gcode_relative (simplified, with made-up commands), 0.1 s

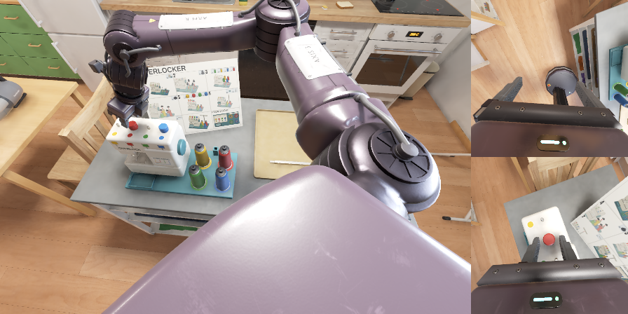R 636 -104 279, 43 20 -88, 43 -90 0, 40. L 467 385 396, -4 0 -100, 29 -96 -1, 110. Base. Head -44 57. Camera 107 -47 713, 38 -38 -84, -70 -72 0

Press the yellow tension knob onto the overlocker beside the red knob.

T1 G91 G1 X-4.6 Y-17.8 Z6.7 A0.0 B-0.1 C-1.8 S39.6
